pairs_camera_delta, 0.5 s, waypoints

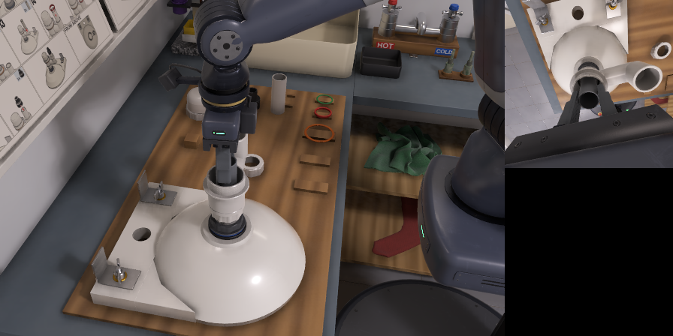R -41 -2 773, -2 76 65, 9 -65 76, 31. Base. Camera 1494, 2 -76 -65

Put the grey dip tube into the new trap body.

position x=+0 y=+1 z=+0 rotation rx=+0.4 ry=-0.1 rz=+0.1 grip=+11 | base forward=+0 left=+0 turn_left=+0.0
